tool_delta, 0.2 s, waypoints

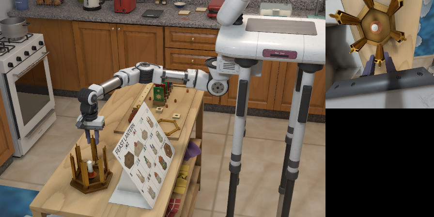R -326 1016 1517, 0 100 0, -99 0 15, 26. Base. Camera 1181, -1 49 87, 100 2 0

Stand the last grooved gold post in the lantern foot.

R499501507500501499474 B500500500
